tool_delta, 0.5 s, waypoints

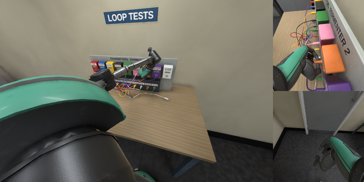R 562 386 -172, 12 89 44, 79 18 -58, 11, tips 18 29 107, 18 65 108, 7 44 74, -10 40 66, -22 39 59. L 57 389 662, 30 84 45, 95 -31 -6, 0, tips 13 -36 106, 19 -57 108, 6 -45 62, -10 -43 56, -22 -42 51. Base. Head 52 37. Camera 559, -4 64 77, 100 6 0

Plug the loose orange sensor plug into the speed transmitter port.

R500500500500500500501t500500500i500500500m500500500r500500500l500500500 L509504500500500500500t506483490i503517489m500501501r500500500l501501501 B500500500 E499500
